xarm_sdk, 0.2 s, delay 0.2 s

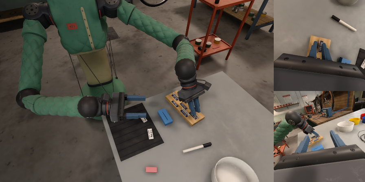R 910 223 172, 26 97 -5, 97 -26 0, 70. L 921 470 51, 52 15 -84, 27 -96 0, 16. Camera 1269 131 691, -64 13 -75, 26 96 -5
right.set_servo_cartesian([909.7, 223.4, 172.1, -176.5, -87.1, 71.6])
right.set_gripper_position(542)
left.set_servo_cartesian([921.3, 469.9, 50.5, -179.9, -32.9, 15.6])
left.set_gripper_position(125)

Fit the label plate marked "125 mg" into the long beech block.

right.set_servo_cartesian([909.6, 223.5, 172.1, -176.4, -87.1, 71.5])
left.set_servo_cartesian([891.9, 461.9, 118.0, -179.9, -32.9, 15.5])
